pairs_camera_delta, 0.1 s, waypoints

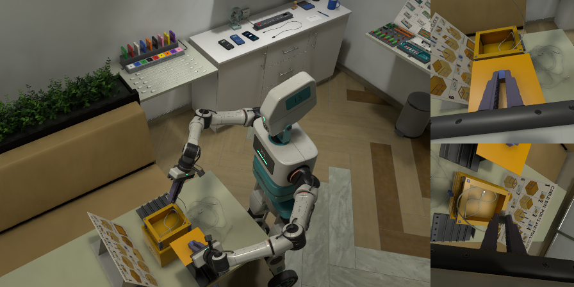R -195 251 1843, -35 85 38, -60 11 -79, 14. L -99 446 1795, -47 -4 88, 81 -41 41, 13. Base. Camera 1906, 2 -69 -72

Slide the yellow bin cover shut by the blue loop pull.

R: position x=-27 y=+9 z=-8 rotation rx=-0.4 ry=-0.5 rz=+0.5 grip=-14 | L: position x=+0 y=-1 z=+0 rotation rx=+0.5 ry=-0.2 rz=-0.2 grip=-13 | base forward=+0 left=+0 turn_left=+0.0
